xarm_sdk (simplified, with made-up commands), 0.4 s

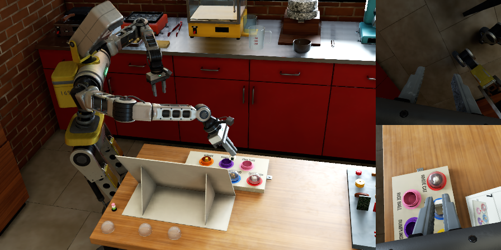R 651 -435 1015, 55 -14 -82, -24 -97 0, 14. L 330 172 973, 0 0 -100, -82 -57 0, 45. Base. Camera 514 -1775 2034, -2 84 -55, 100 -2 -7
right.set_servo_cartesian([651.3, -434.8, 1014.8, -179.9, -34.6, -14.1])
right.set_gripper_position(109)
left.set_servo_cartesian([330.4, 172.2, 972.7, -180.0, 0.2, -55.3])
left.set_gripper_position(348)
base.move(0.0, 0.0, 0.0)

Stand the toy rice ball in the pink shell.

right.set_servo_cartesian([698.1, -371.6, 955.2, -180.3, -38.2, -14.9])
right.set_gripper_position(69)
left.set_servo_cartesian([330.4, 172.4, 972.9, -180.0, 0.2, -55.3])
